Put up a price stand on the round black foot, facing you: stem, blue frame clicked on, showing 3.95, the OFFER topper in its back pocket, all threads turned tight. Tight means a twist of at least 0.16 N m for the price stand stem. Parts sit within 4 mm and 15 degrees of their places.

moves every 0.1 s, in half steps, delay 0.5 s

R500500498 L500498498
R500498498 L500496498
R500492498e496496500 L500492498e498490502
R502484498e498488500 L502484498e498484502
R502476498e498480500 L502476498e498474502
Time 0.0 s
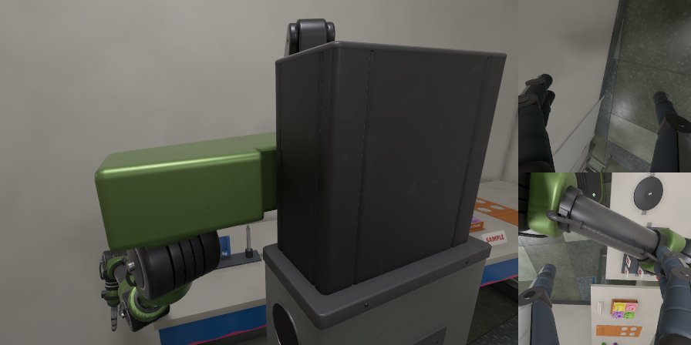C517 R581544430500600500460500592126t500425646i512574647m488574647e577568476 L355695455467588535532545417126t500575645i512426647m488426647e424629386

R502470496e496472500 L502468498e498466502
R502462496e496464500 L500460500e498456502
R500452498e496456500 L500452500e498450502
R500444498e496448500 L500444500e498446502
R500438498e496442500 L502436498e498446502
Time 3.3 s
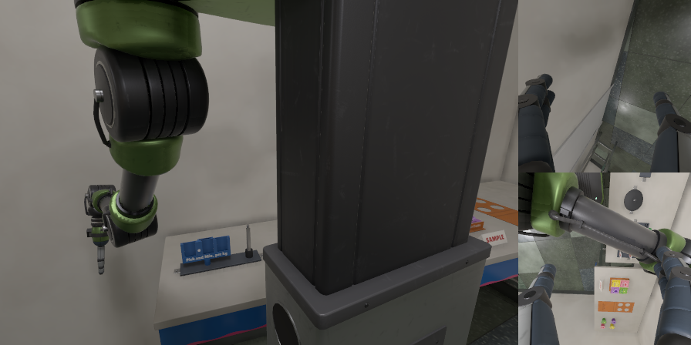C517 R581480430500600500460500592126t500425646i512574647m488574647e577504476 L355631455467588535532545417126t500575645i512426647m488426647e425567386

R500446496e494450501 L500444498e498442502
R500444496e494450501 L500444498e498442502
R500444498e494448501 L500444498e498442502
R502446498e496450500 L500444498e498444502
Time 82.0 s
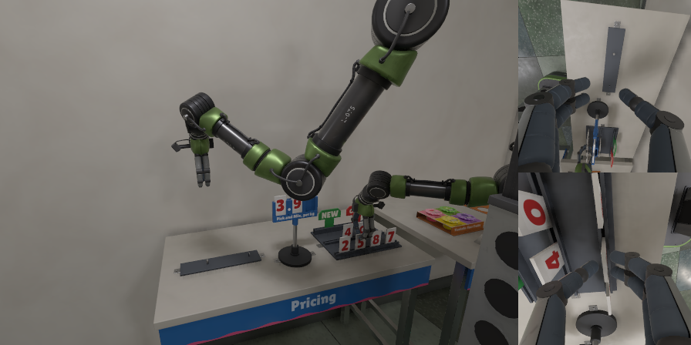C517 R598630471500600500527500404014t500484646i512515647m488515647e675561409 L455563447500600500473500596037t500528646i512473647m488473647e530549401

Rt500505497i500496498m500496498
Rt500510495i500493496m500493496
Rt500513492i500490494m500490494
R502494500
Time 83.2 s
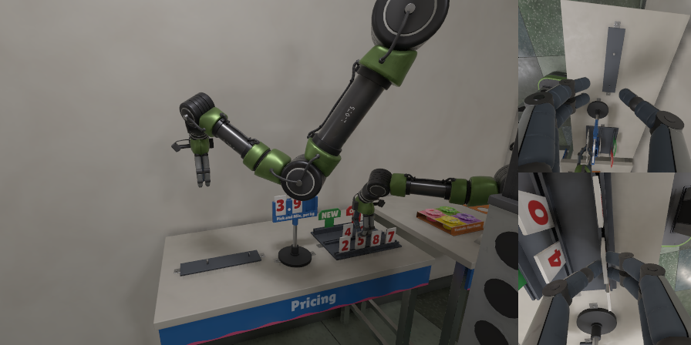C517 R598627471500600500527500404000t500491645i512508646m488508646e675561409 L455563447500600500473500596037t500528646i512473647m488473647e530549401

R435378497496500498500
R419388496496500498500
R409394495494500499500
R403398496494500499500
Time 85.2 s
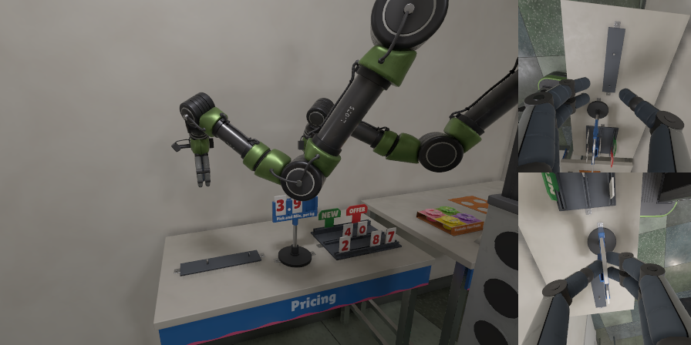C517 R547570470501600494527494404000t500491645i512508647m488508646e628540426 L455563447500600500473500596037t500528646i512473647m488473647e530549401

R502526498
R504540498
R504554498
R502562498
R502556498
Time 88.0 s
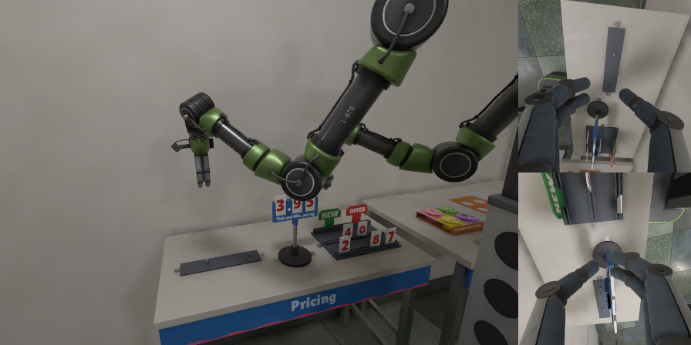C517 R563581478501600499527499404013t500484645i512515647m488515646e643550425 L455563447500600500473500596037t500528646i512473647m488473647e530549401

R599548584
R599548584
R597548585
R595552585
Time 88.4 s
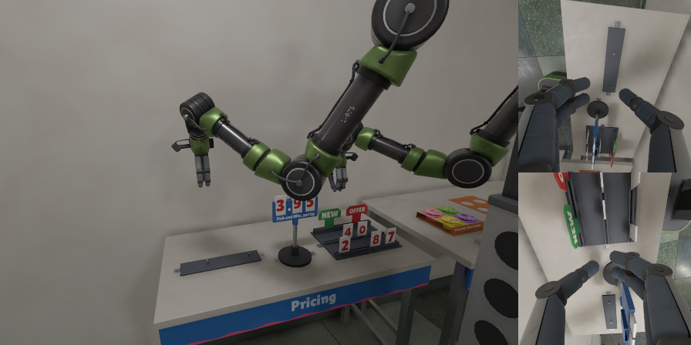C517 R577588490500600500527500404013t500484645i512515647m488515646e651553426 L455563447500600500473500596037t500528646i512473647m488473647e530549401

R591560579
R573576561
R550588541
R528586519
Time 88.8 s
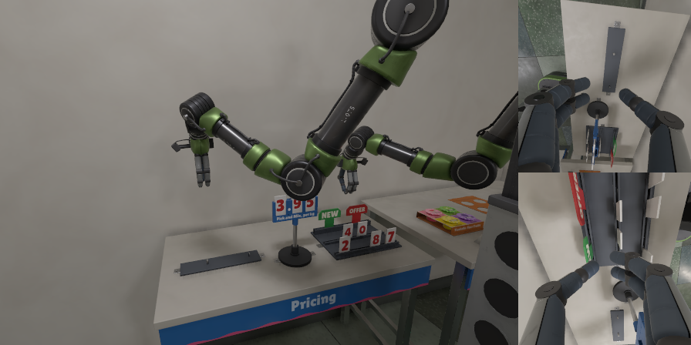C517 R595597506500600500527500404013t500484645i512515647m488515646e660555428 L455563447500600500473500596037t500528646i512473647m488473647e530549401

R513576507
R506558501
R502542500
R502524498
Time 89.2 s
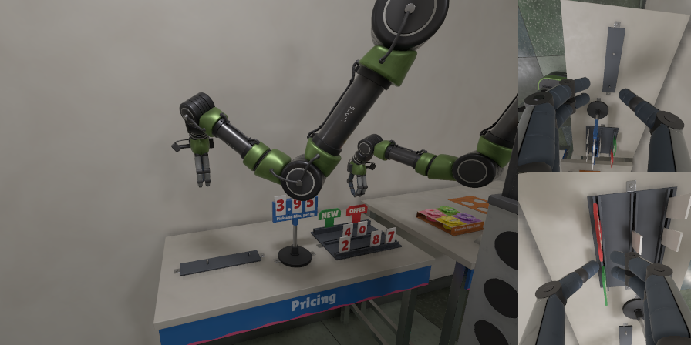C517 R608606518500600500527500404013t500484645i512515647m488515646e663555431 L455563447500600500473500596037t500528646i512473647m488473647e530549401

R502510498
hold
hold
hold
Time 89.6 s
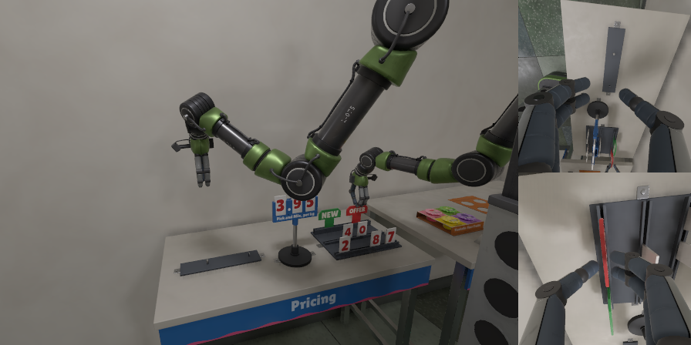C517 R611621521500600500527500404013t500484645i512515647m488515646e663555432 L455563447500600500473500596037t500528646i512473647m488473647e530549401

R502500498t500504501i500495500m500496501
hold
Rt500504500i500495500m500496500
Rt500506500i500495500m500494500
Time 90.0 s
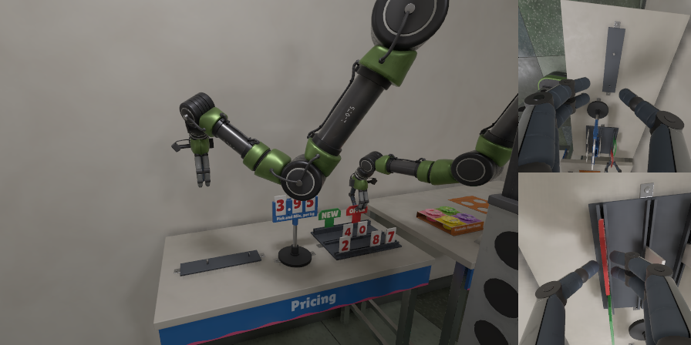C517 R611623521500600500527500404013t500484645i512515647m488515646e663555432 L455563447500600500473500596037t500528646i512473647m488473647e530549401

Rt500506500i500495500m500494500
Ri500495500
Rt500503498i500497498m500497498
Rt500508496i500494497m500494497
Rt500512493i500491495m500491495
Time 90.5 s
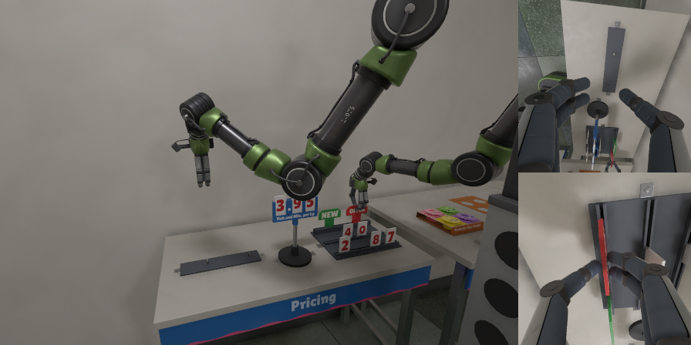C517 R611623521500600500527500404005t500488646i512510647m488511647e663555432 L455563447500600500473500596037t500528646i512473647m488473647e530549401

Rt500513493i500490495m500490495
R502488498t500513494i500489496
R502474498m500490496
R502450498
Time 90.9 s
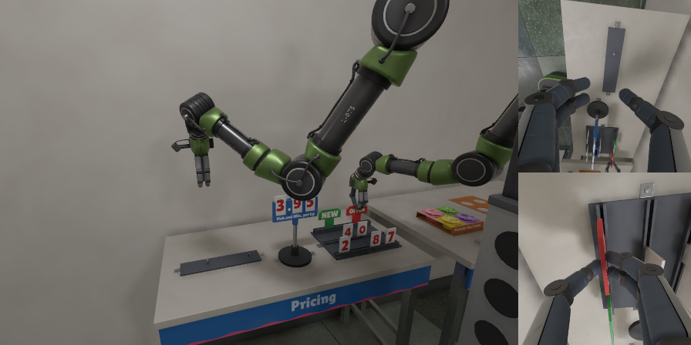C517 R611623520500600500527500404001t500490646i512509647m488509647e663555432 L455563447500600500473500596037t500528646i512473647m488473647e530549401

R502426498
R502398500
R502378498
R500366496
R495362492
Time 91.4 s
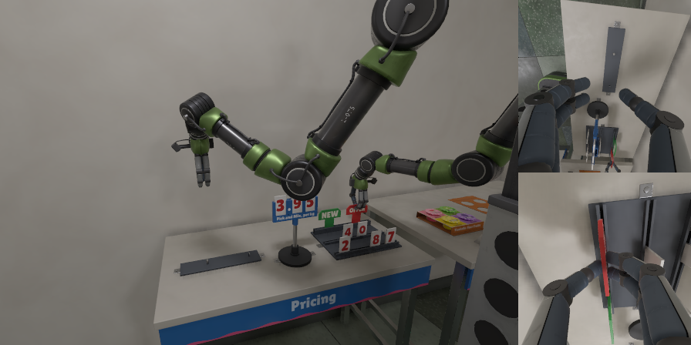C517 R611621520500600500527500404000t500491645i512508647m488508646e664555432 L455563447500600500473500596037t500528646i512473647m488473647e530549401

R476368480
R454378466498500498500
R430398449
R413414439496500498500
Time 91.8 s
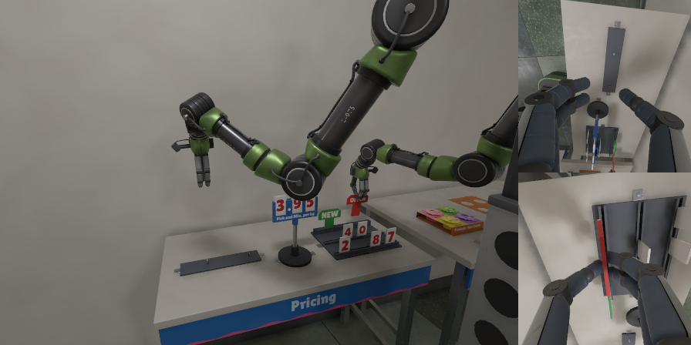C517 R611604521500600500527500404000t500491645i512508647m488509647e664555432 L455563447500600500473500596037t500528646i512473647m488473647e530549401

R403428432
R400432430496500500500
R400434430494500501500
R400432430
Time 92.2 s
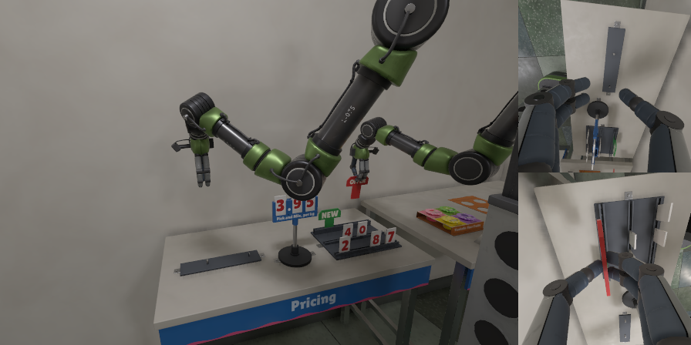C517 R606583517500600500527500404000t500491645i512508647m488509647e659553434 L455563447500600500473500596037t500528646i512473647m488473647e530549401

R398432430496500498500
R398436428496500498500
R394444426
R392456425496500500500
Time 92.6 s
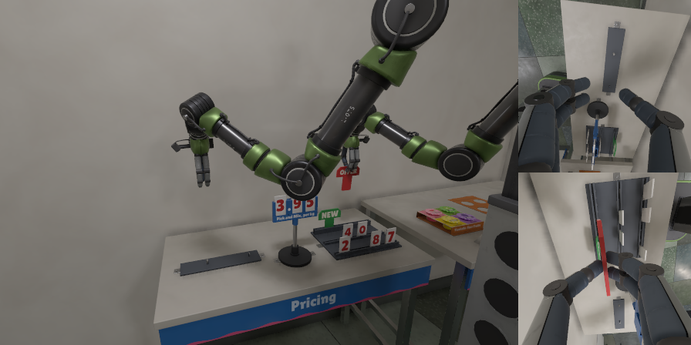C517 R592572508501600499527498404000t500491645i512508647m488509647e652550435 L455563447500600500473500596037t500528646i512473647m488473647e530549401

R390472423
R389486421
R387498421
R389504421
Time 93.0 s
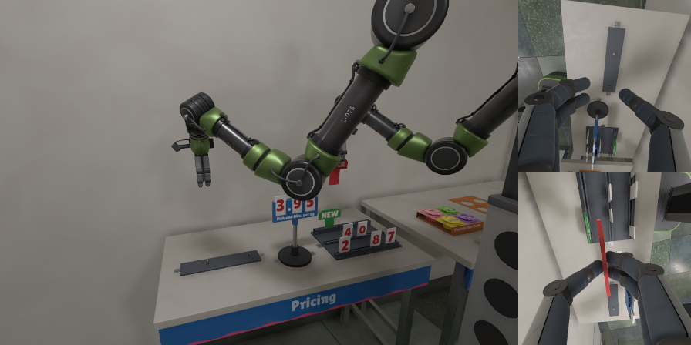C517 R575562497502600496527496404000t500491645i512508647m488509647e640545436 L455563447500600500473500596037t500528646i512473647m488473647e530549401

R398506428t500512495i500489495
R413504437
R435502452
R456500466
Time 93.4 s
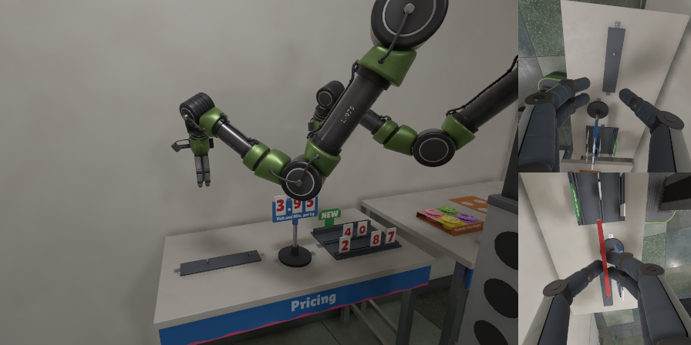C517 R554556483502600494527494404000t500491645i512508647m488509647e625536432 L455563447500600500473500596037t500528646i512473647m488473647e530549401

R478500480
hold
hold
hold
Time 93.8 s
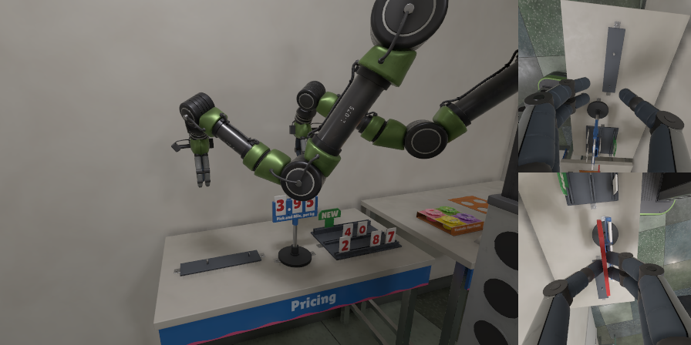C517 R537557472502600494527494404000t500491645i512508647m488509647e616529428 L455563447500600500473500596037t500528646i512473647m488473647e530549401

hold
R502506498500502500500
R502514498
R502526498498504498500
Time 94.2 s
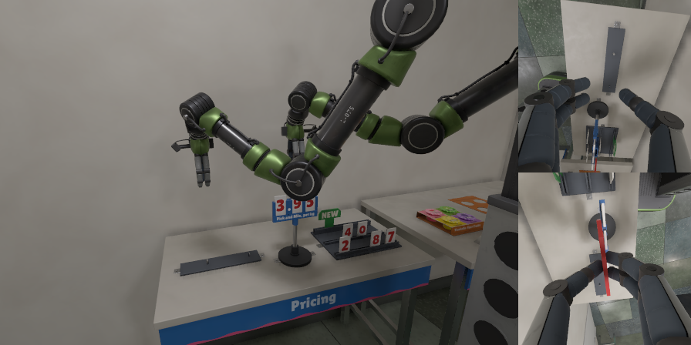C517 R532558468502600494527494404000t500491645i512508647m488509647e614528427 L455563447500600500473500596037t500528646i512473647m488473647e531549401

R504532500498504498500
R504530500
R502524500
R502522498
R504528498
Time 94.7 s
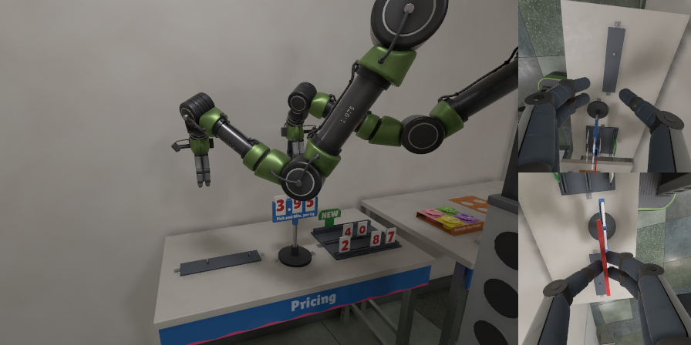C517 R532559468502600494526494404000t500491645i512508647m488509647e614528427 L455563447500600500473500596037t500528646i512473647m488473647e530549401

R504538498
R504548498500500500500
R504544498
R502534498
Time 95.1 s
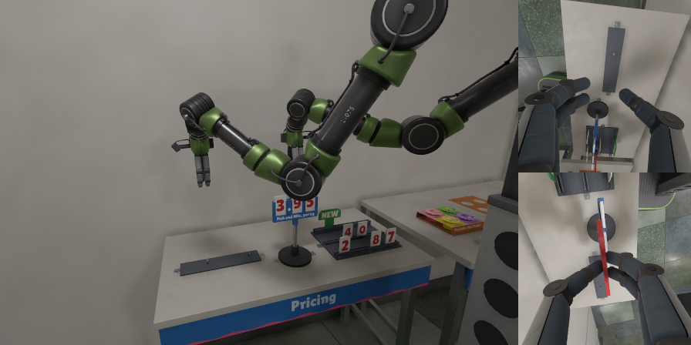C517 R532564469502600493525493403000t500491645i512508647m488509647e615528427 L455563447500600500473500596037t500528646i512473647m488473647e530549401

R502518498
hold
hold
hold
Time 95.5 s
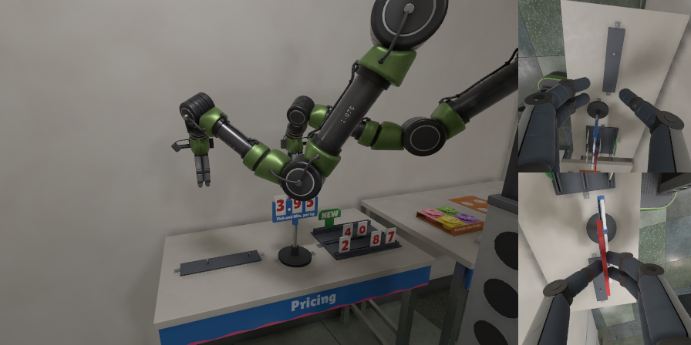C517 R532570468503600493525493403000t500491645i512508647m488509647e616529427 L455563447500600500473500596037t500528646i512473647m488473647e530549401

hold
hold
Rt500509496i500491496m500492497
R504496500t500503499i500497499m500497499
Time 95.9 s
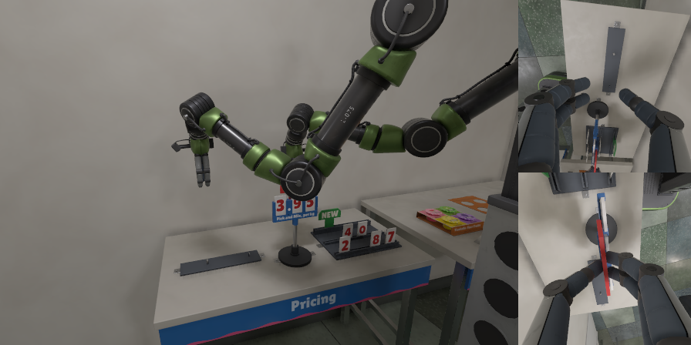C517 R532575468503600493525493403000t500491645i512508647m488509647e616530427 L455563447500600500473500596037t500528646i512473647m488473647e530549401

Rt500499500i500501500m500501500
R504494498
R502486498t500499500i500502500m500502500
R504474498t500498500i500503500m500503500
R508452499t500492500i500508500m500508500
R518438500t500487500i500513500m500512500
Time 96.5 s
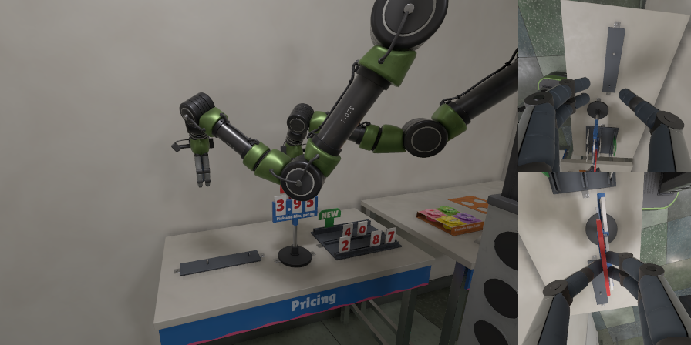C517 R532574468503600493525493403001t500490646i512509647m488509647e616530427 L455563447500600500473500596037t500528646i512473647m488473647e530549401

R551440503502500500500
R587456507504500502500
R617474508504498502500
R632486511506498501500
